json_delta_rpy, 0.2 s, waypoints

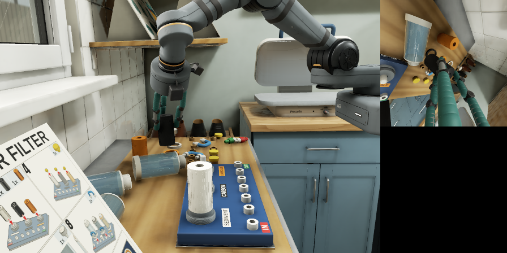R 685 60 1007, 19 -54 -82, 96 -6 26, 52. Base. Camera 545 945 1207, 7 -97 -24, -100 -7 -3

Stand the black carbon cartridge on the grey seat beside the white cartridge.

{"arm": {"position": {"x": -30.9, "y": 56.1, "z": 9.0}, "rotation": {"roll": -0.9, "pitch": -0.7, "yaw": -2.0}, "grip": 0.33}}
